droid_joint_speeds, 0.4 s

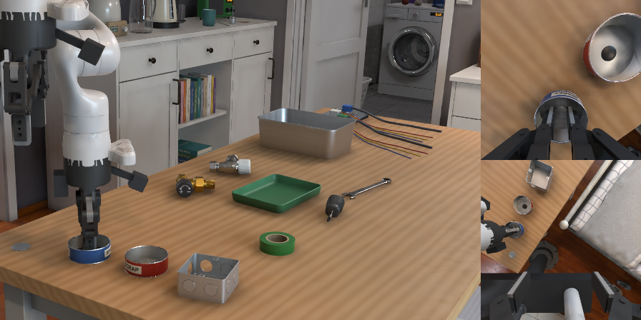R joints -35 15 -57 92 13 80 157, 421 -266 271, 0 0 -100, 0 -100 0, 85. L joints 28 51 -31 77 27 60 107, 465 -67 28, 0 0 -100, 17 -99 0, 18. Camera 620 -1173 501, 8 96 -29, 100 -7 4

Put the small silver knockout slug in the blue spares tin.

[0.00, 0.00, 0.00, 0.00, 0.00, 0.00, 0.00, 0.00, 0.00, 0.00, 0.00, 0.00, 0.00, 0.00, 0.00, 0.65]
